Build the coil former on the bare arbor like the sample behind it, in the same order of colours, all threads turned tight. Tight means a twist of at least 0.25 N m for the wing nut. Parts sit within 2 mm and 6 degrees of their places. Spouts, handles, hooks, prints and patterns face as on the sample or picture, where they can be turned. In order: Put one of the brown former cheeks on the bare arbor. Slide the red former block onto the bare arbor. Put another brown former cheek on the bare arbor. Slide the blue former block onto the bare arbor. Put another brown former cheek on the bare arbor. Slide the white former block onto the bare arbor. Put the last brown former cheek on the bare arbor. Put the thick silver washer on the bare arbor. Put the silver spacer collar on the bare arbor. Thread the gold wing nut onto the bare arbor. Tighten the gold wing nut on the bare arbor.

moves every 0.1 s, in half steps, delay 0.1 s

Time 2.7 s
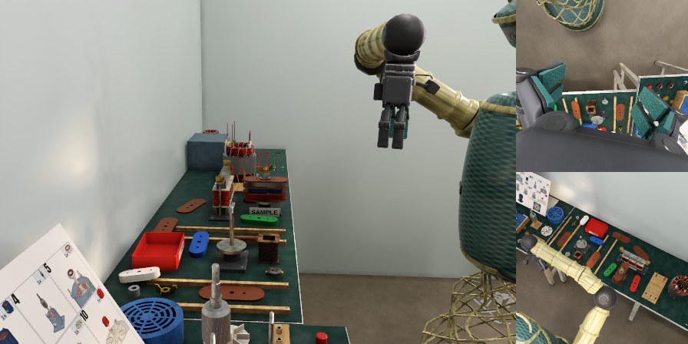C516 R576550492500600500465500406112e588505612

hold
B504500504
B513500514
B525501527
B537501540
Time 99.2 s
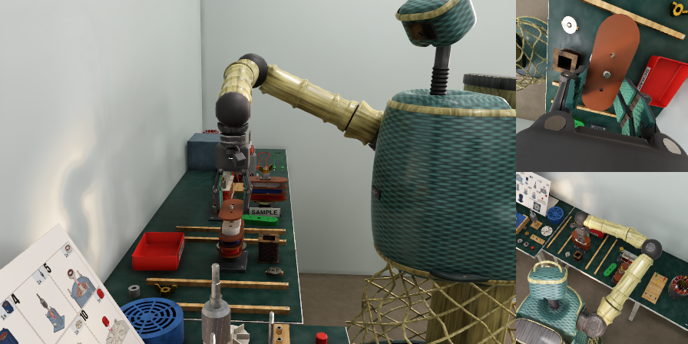C516 R485593512500600500400500501056e491519632

R500510500
R500510500
R500512500
R500500500
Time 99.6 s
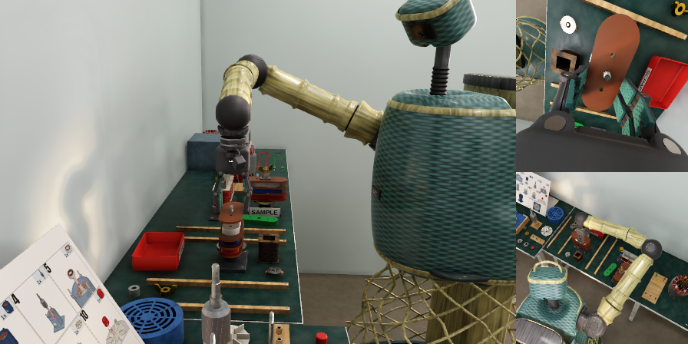C516 R485595512500600499400500501056e491520632

hold
hold
hold
hold
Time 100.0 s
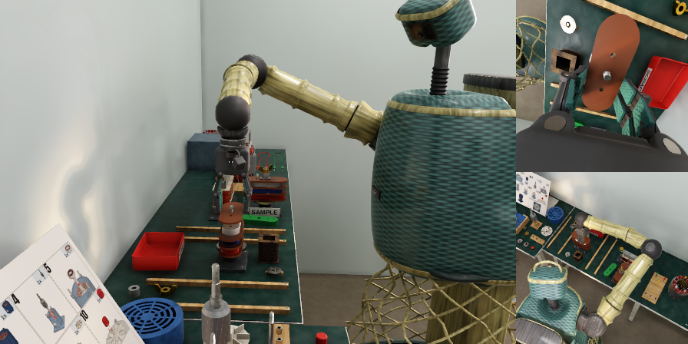C516 R485595512500600500400500501056e491519632

hold
R502500498
R503500496
R500500500
R497500504
R501500504
R504500501
R502500498
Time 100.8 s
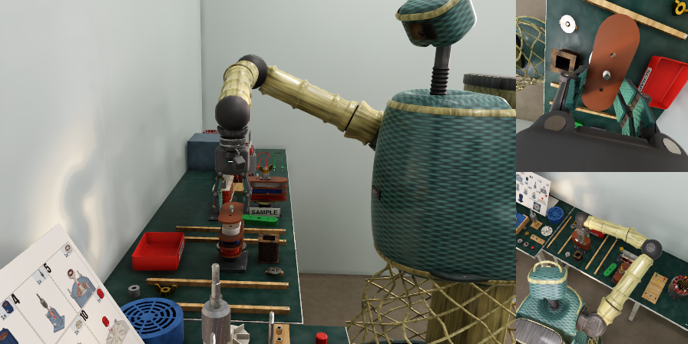C516 R485595513500600499400500501056e491520632

R497500495
R499502496
R502502500
hold
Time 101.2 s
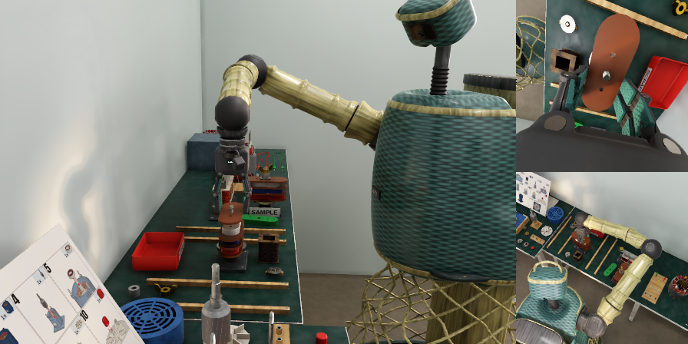C516 R485595512500600500400500501056e491520631

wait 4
R500500500
hold
hold
R502500500
hold
R500500500
R500506500
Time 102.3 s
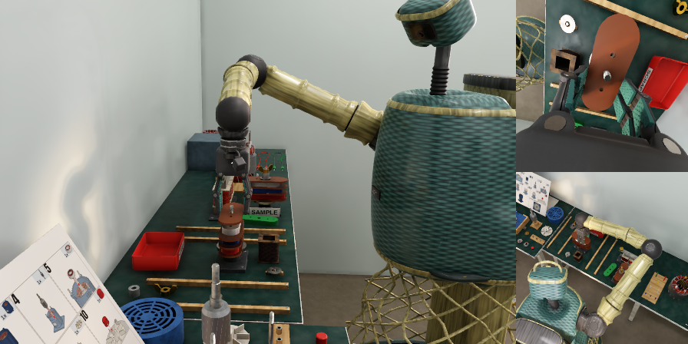C516 R485596513500600499400500502056e491520632

R500512500
R500518500
R500520500
R502516500
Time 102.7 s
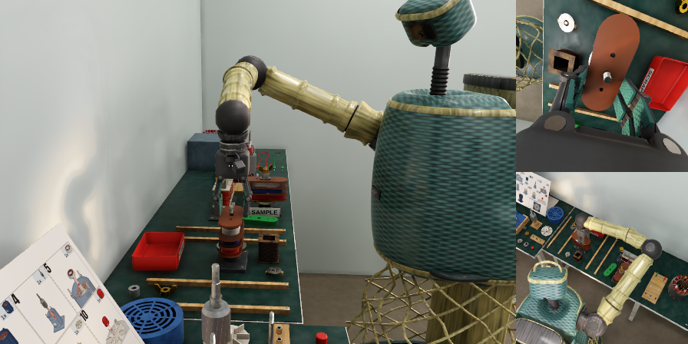C516 R485598513500600500400500501056e491521632

R502510500
R500506500
hold
hold
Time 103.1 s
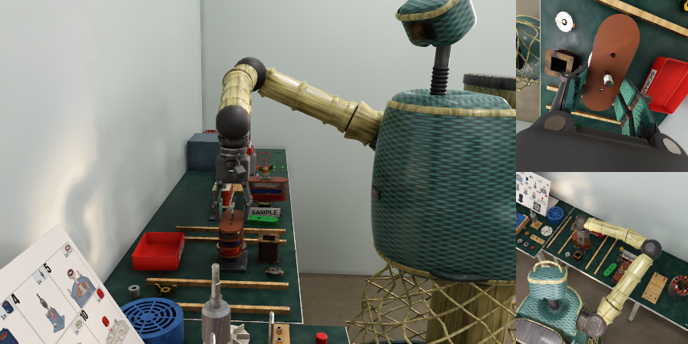C516 R485601513500600499400500501056e490522631

R500502500500500500511
hold
hold
hold
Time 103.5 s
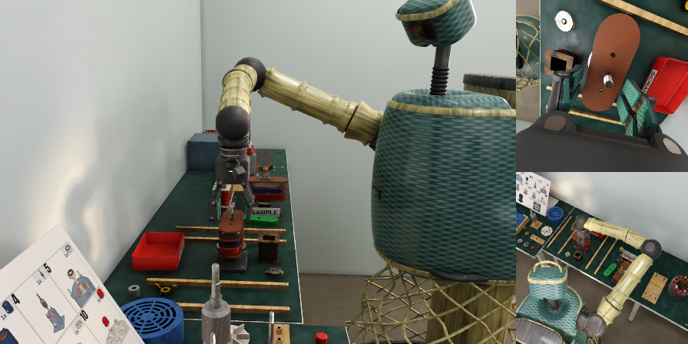C516 R485601513500600500400500501067e490522631

R500492498
R500480498
R500458500
R500430500
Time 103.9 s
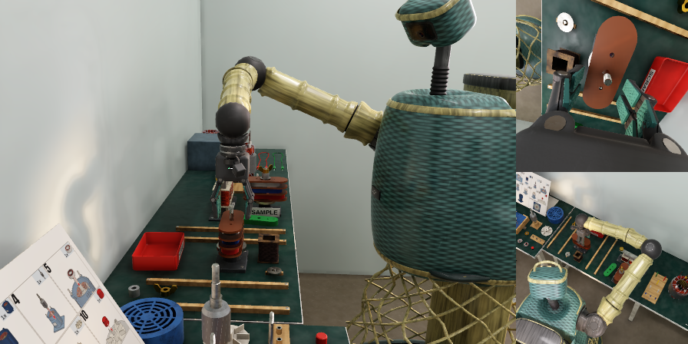C516 R485598513500600500400500501067e490521631

R514422490500500500497
R541432469
R563460453500500500495
R577494440e501484439
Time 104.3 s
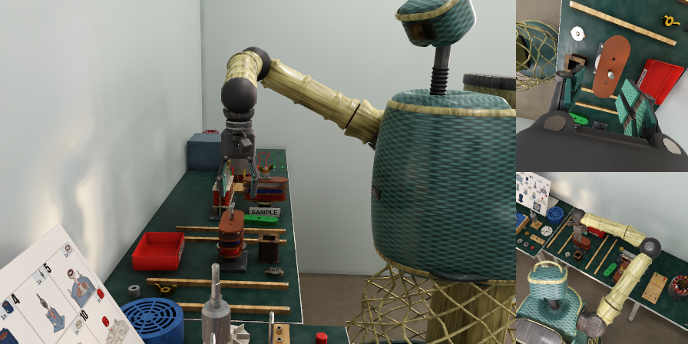C516 R489584510500600499400500501064e494513630

R580524439e494496430
R577546442e492504428
R563564453500502500496
R545584468
